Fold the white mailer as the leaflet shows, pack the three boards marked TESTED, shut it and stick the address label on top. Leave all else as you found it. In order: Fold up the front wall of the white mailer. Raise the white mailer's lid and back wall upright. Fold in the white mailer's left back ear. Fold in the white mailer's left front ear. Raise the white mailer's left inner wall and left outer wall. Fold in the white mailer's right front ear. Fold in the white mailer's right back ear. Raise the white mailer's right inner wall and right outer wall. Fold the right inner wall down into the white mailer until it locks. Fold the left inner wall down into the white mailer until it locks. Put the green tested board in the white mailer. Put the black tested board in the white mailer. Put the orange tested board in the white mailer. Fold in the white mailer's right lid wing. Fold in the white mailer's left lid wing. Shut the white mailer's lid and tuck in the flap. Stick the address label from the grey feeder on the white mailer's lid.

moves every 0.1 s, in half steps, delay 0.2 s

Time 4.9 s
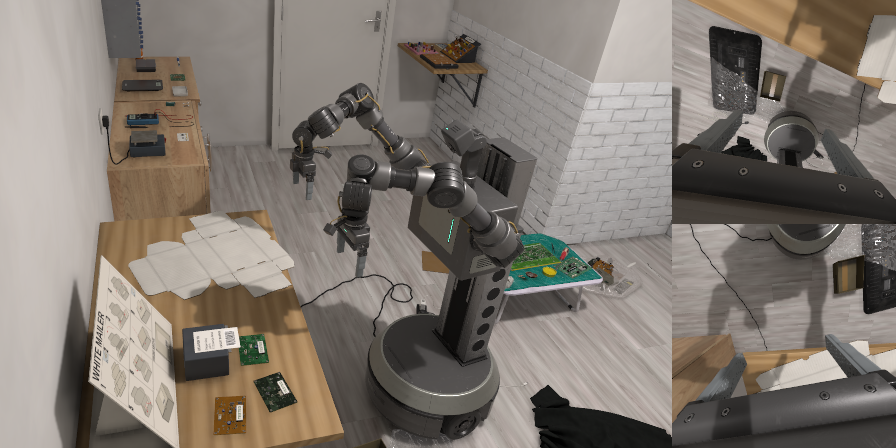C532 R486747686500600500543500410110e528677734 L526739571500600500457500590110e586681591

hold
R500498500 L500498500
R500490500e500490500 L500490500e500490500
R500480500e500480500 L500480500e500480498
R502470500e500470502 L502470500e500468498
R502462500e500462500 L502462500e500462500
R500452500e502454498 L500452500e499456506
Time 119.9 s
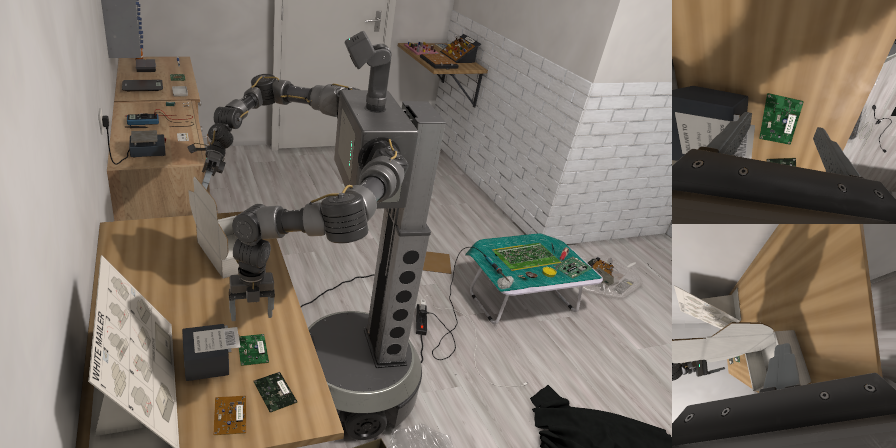C532 R399751681483563424471570565000e441693787 L462763536500600500597500523087e517672524

hold
L497536504
L497572508
L499590508
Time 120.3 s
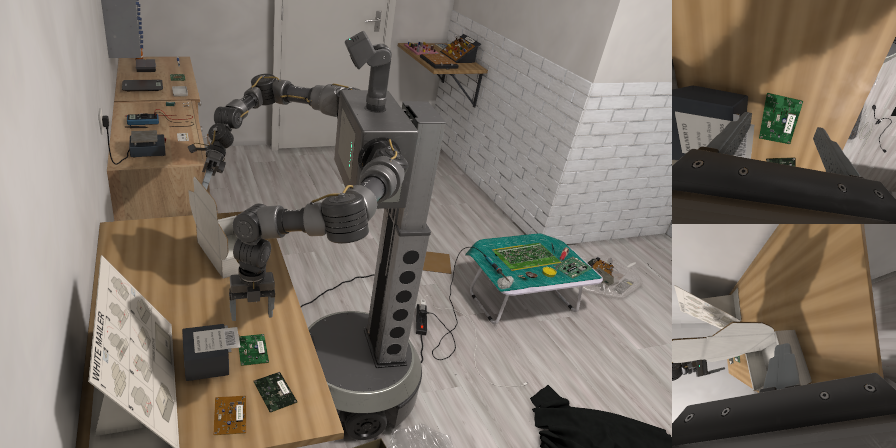C532 R399751680483563424471570565000e441693787 L462763536500600500597500523087e517672524

L497580504
L500566502
L500548500
L502526500
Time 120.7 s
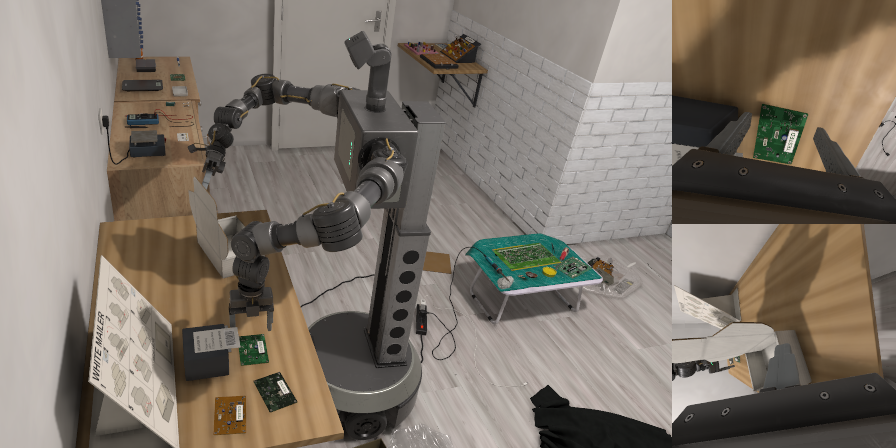C532 R399751680483563424471570565000e441692787 L461780537500600500597500523087e512681526

hold
hold
L500498500500500500483
hold
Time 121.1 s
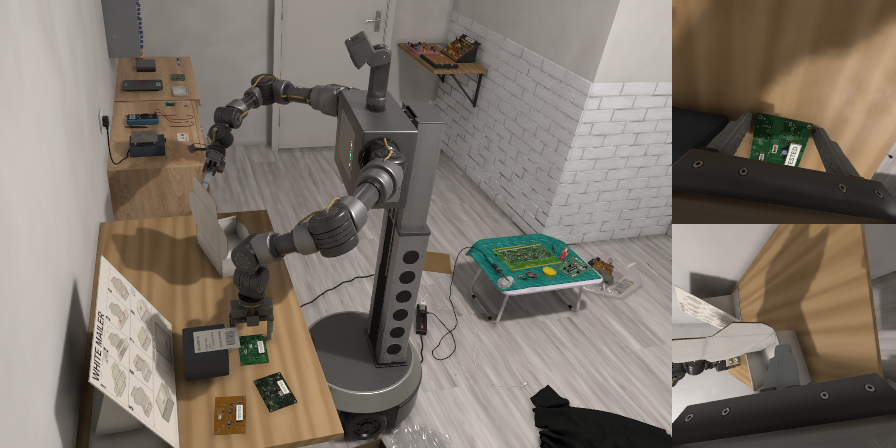C532 R399751680483563424471570565000e441692787 L461785537500600500597500523087e511683526

hold
hold
L500500500
hold
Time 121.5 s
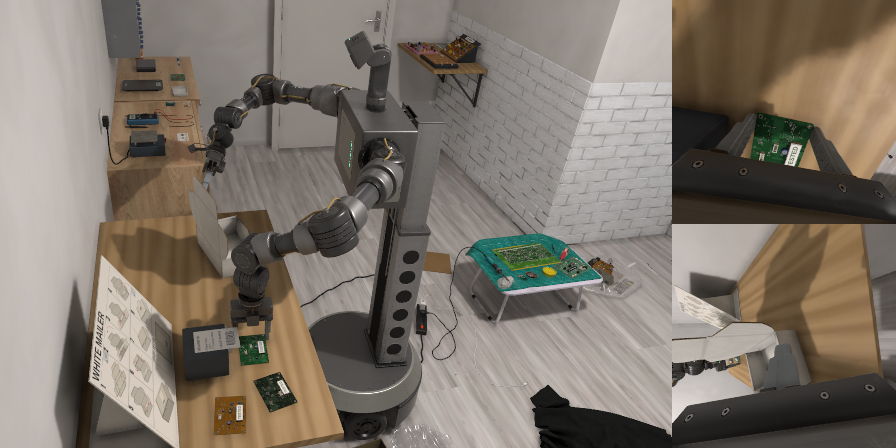C532 R399751680483563424471570565000e441693787 L461785537500600500597500523074e511683526

L502496500500500500494
L513478504
L527454509
L535440510
L535442510
L523464506
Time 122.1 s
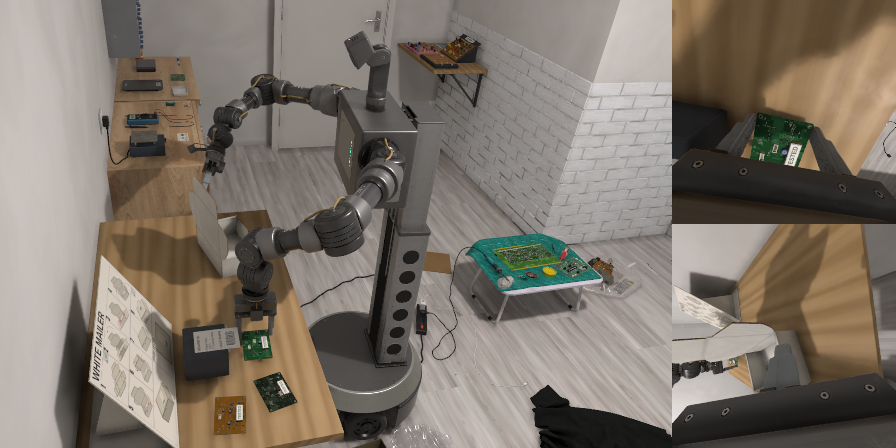C532 R399751680483563424471570565000e441693787 L465779538500600500597500523074e514681524

hold
hold
hold
hold
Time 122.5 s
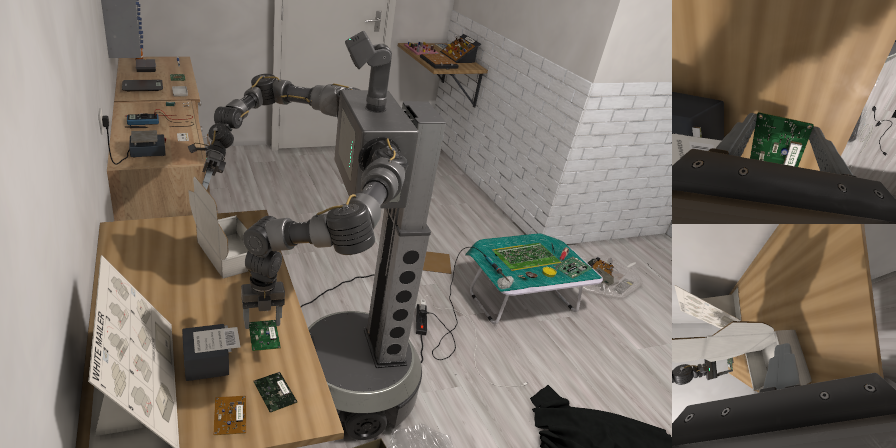C532 R399751680483563424471570565000e441693787 L468773539500600500597500523074e520678523

hold
hold
L502498500
hold
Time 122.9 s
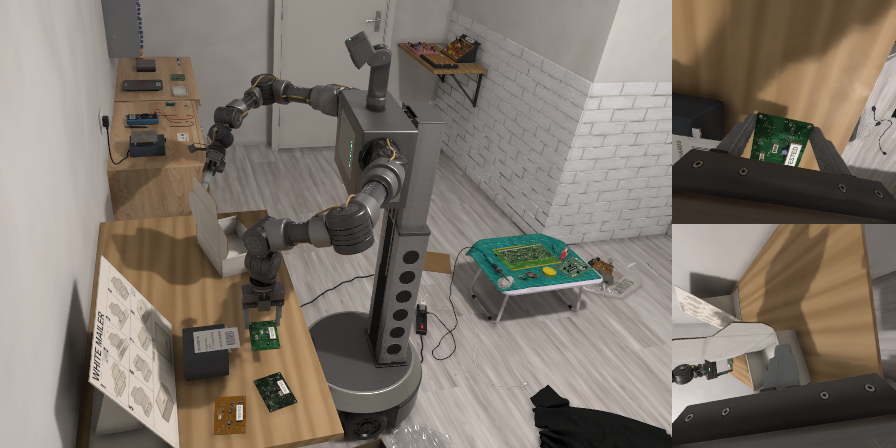C532 R399751680483563424471570565000e441693787 L468773539500600500597500523074e520678523

hold
hold
L492472533500496500500
L483448572500490500500
L473450607500486500500
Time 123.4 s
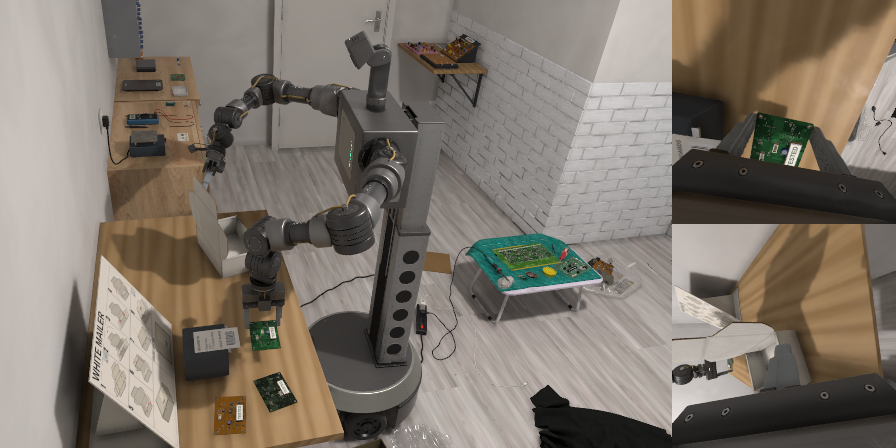C532 R399751680483563424471570565000e441692787 L469773539500600500597500523074e521678523

L469468631500484500500
L467482638500484498500
L465486638500484498500e392480560
L466486636502482500500e391464576
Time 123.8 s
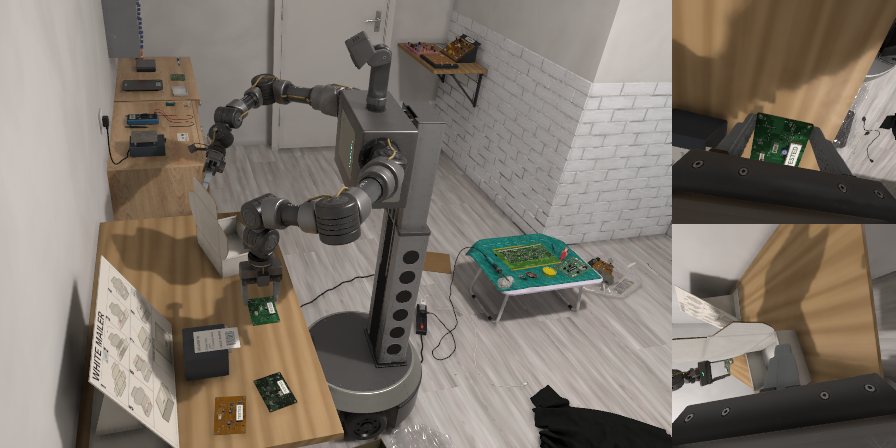C532 R399751681483563424471570565000e441693787 L464765559500600499595500532074e510674527

L467484638502482500500e396460583
L467484640500482500500e396472595
L464486636500484500500e403484603
L454490634502486500500e412492604
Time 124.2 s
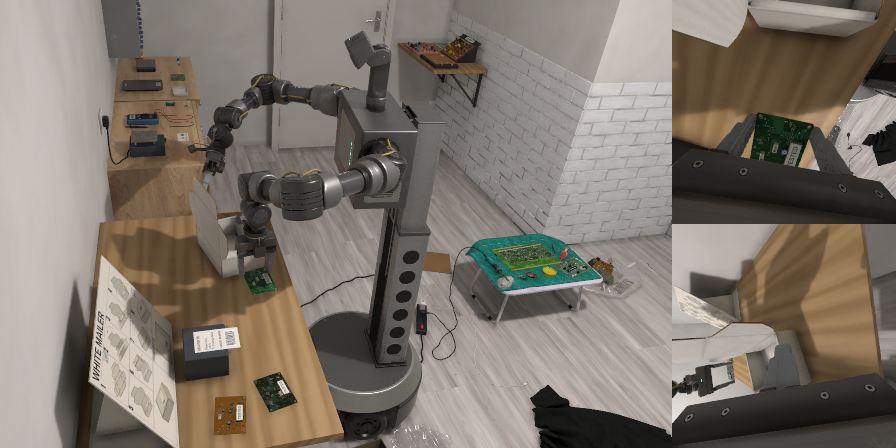C532 R399751680483563424471570565000e441693787 L457762587500600500590500543074e488668541

R500500500e498494500 L445494628502490500500e419500612
L433496626500494500500e426502617
L424500619e436506621
L417504615e446510622
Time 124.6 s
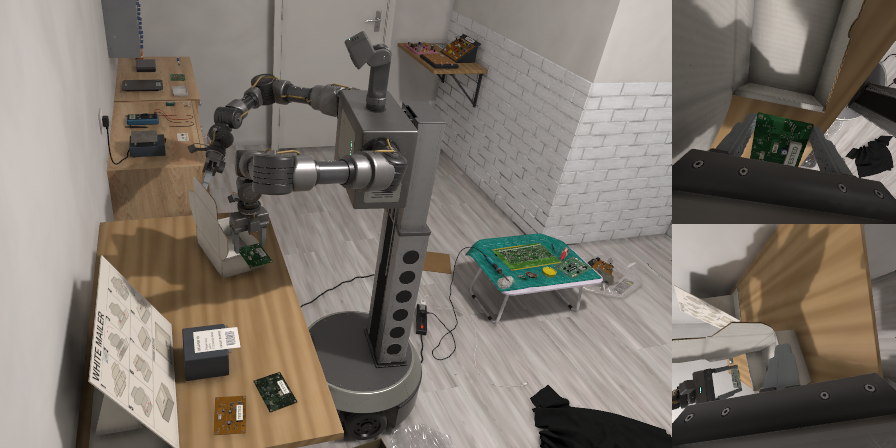C532 R399751680483563424471570565000e441692787 L448760614501600500586500552074e469666563

L418510605502498502500e457514616
L437532580e469526592
L461558548
L481572517
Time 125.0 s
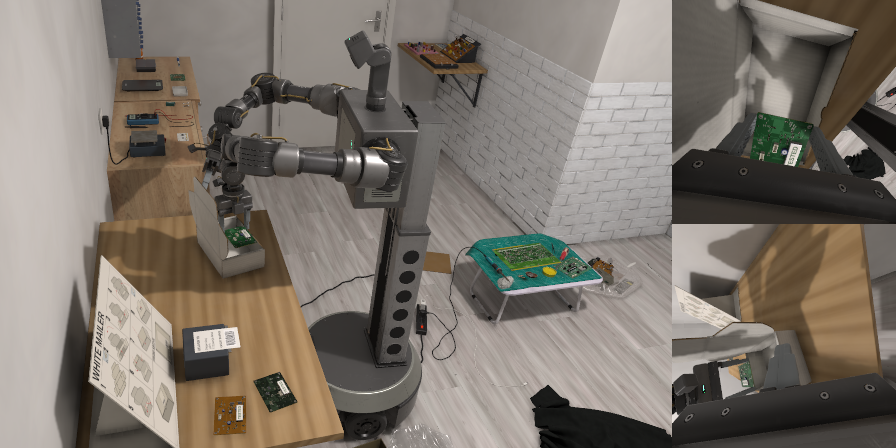C532 R399751681483563424471570565000e441691787 L432761637501600500585499553074e458668588

L492574501
L499570496
L501562496
L500542498
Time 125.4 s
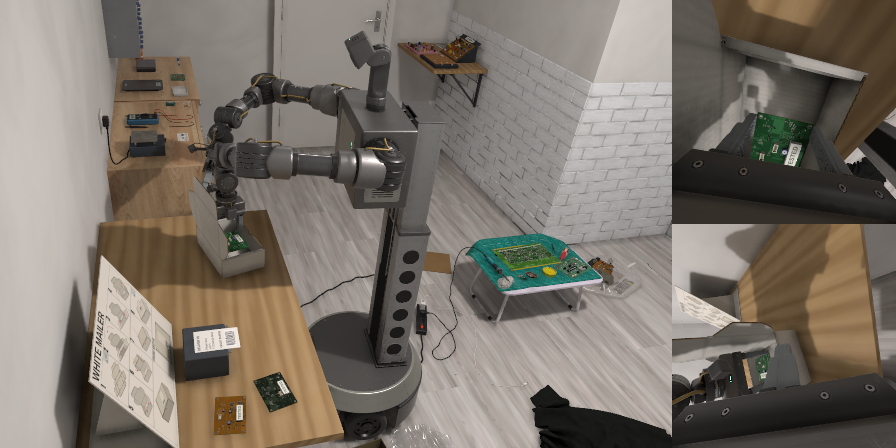C532 R399751681483563424471570565000e441692787 L427774644500600500584500554074e455678597

L500526498
L500516498
L500510500
hold
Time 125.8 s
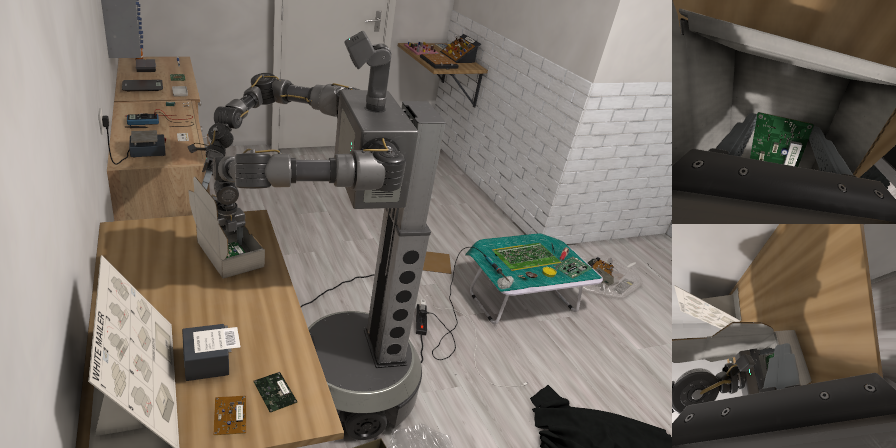C532 R399751681483563424471570565000e441692787 L427783644500600500585500553074e454685598

L500502500
hold
hold
L500500500
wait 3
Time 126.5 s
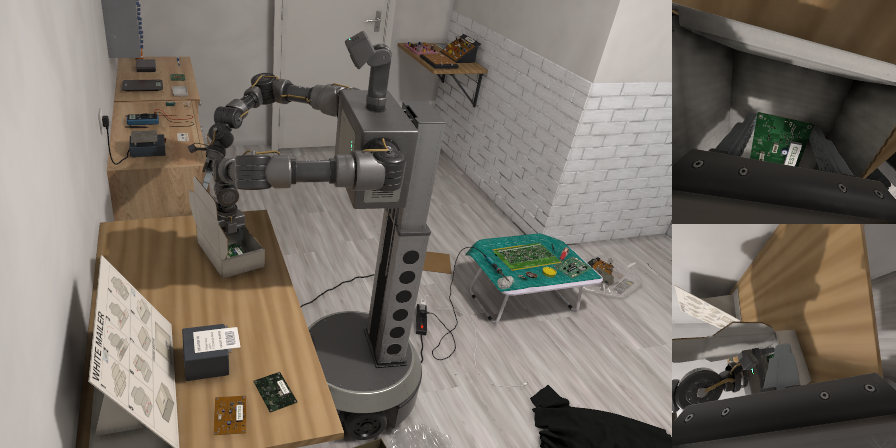C532 R399751681483563424471570565000e441692787 L427784644500600500585500553074e454686598

L500500500500500500512
hold
hold
hold
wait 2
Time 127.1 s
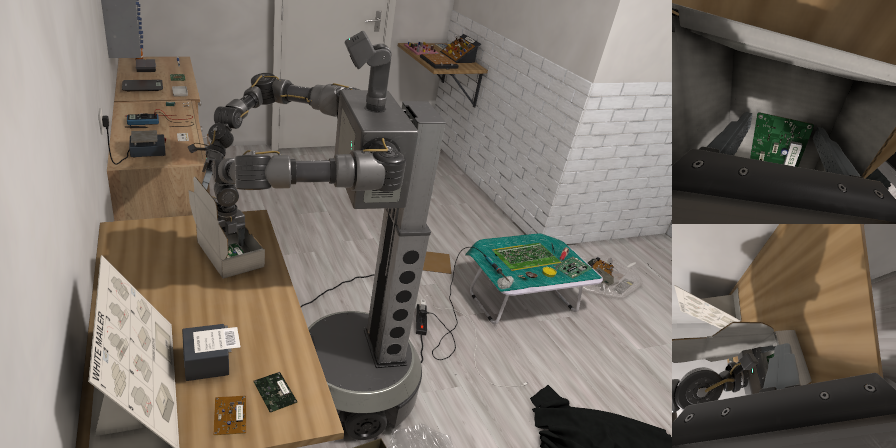C532 R399751681483563424471570565000e441692787 L426785644500600500585500553086e454686598

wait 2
L500494500
L502476500
L502450500
L502418500
L510402492
L524404470
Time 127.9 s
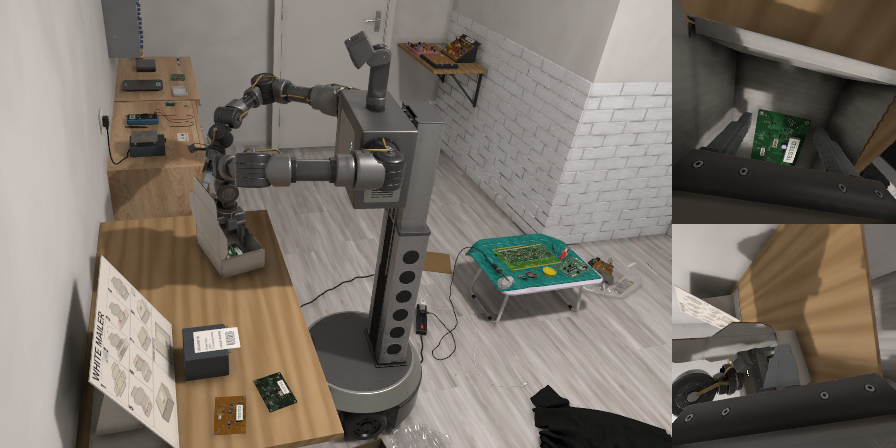C532 R399751681483563424471570565000e441692787 L427780644500600500585500553086e454682597

L539426438e524442431
L555456406500502498500e536460403
L567482386e547478386
L572492379e558488378
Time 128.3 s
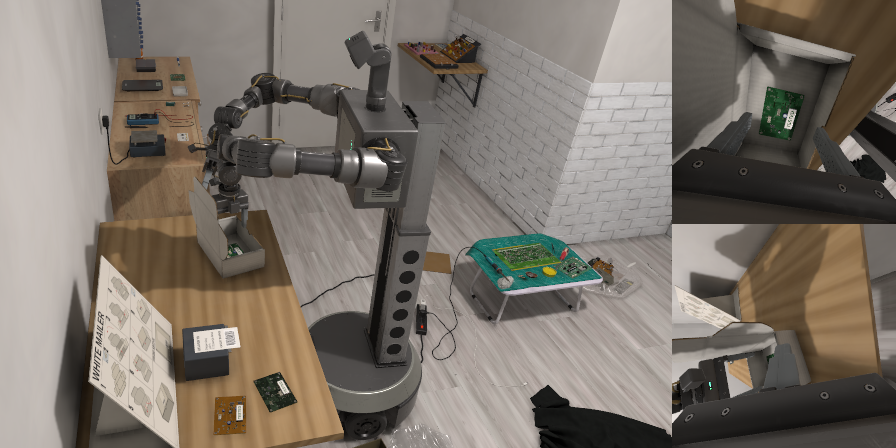C532 R399751681483563424471571565000e441691787 L432760636500600500585500553086e460668583

L572492381500502500500e568490382
L572490381e577492384
L572492379e587494389
L571492376e596496395
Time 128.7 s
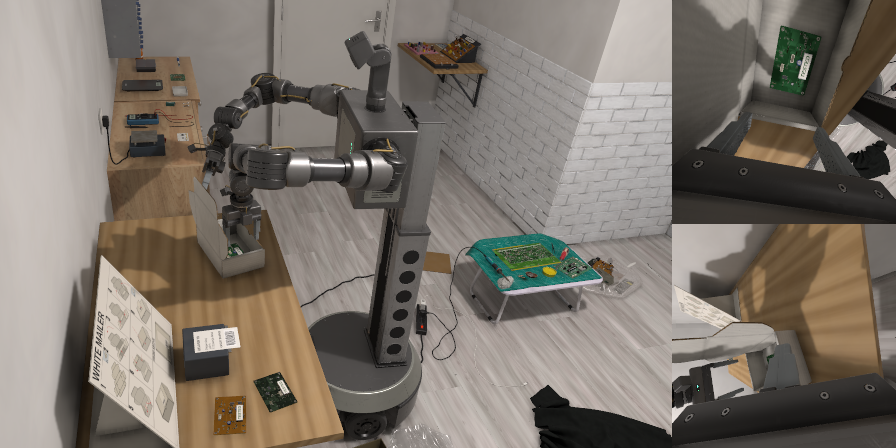C532 R399751680483563424471570565000e441692787 L445758614500600500585500552086e469666564

L565496375e605502399
L555498374500502498500e609508412
R500500502 L547504370498502498503e609514422
L539506369e607520434
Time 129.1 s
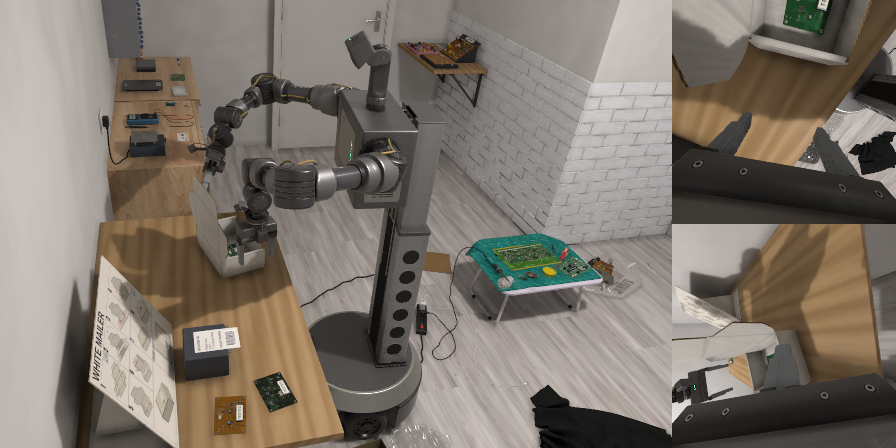C532 R399751680483563424471570565000e441692787 L459757589499600500585500552086e489665541

L534508366e608522442
L530510365500502500500e601520455
L530510365500502500504
R500500500500502500500 L530510363
